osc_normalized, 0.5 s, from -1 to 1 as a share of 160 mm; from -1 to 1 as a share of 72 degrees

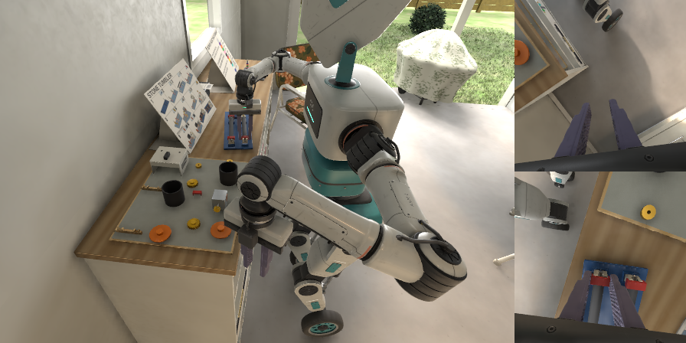R 346 -277 62, 0 0 -100, 100 1 0, 31. L 339 430 177, 0 0 -100, -82 57 0, 32. Base. Camera 372 787 750, -6 -77 -64, -100 6 2

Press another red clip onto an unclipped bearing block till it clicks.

[-0.004, 0.003, -0.085, 0.000, 0.000, 0.000, 1.00, 0.000, 0.000, 0.000, 0.000, 0.000, 0.000, 0.49, 0.000, 0.000, 0.000]
